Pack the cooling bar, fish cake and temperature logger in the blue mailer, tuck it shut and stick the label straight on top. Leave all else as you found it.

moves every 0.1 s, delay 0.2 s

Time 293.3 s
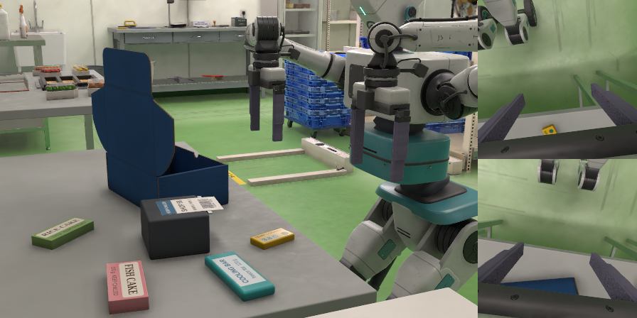C515 R512579615500600500536500407128e512522690 L564580533500600500536500407128e638513521

hold
R500498500 L500497500
R500491500e500491500 L500491500e500491500
R500482500e500482500 L500483500e500482500
R500476500e500477500 L500477500e500477500
R500474500e501476500 L500473500e500477501
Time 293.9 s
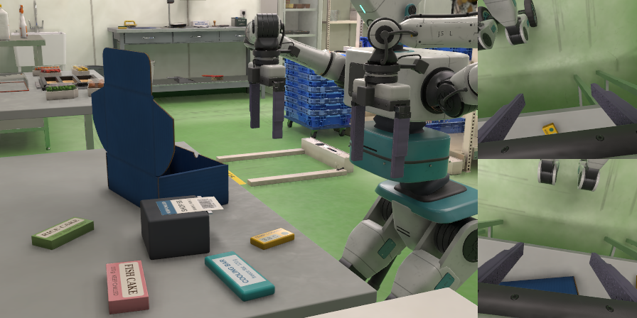C515 R512574615500600500536500407128e512518690 L564576533500600500536500407128e638509522

R500476500e501478500 L500475500e500478501
R500480500e500481500 L500480500e500480500
R500481500e500481500 L500482500e500480500
R500484500e499481500 L500484500e500481499
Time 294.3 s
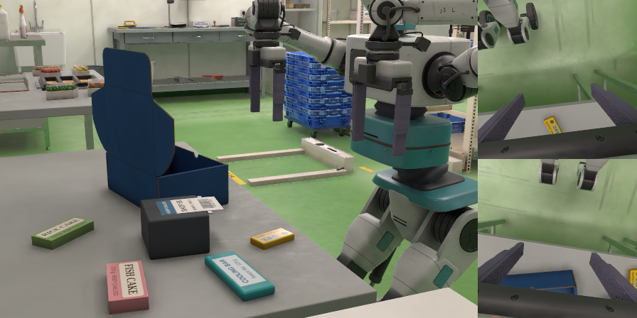C515 R512564615500600500536500407128e512508690 L564565533500600500536500407128e638499522

R500490500e499486501 L500490500e500486498
hold
L500501500
hold
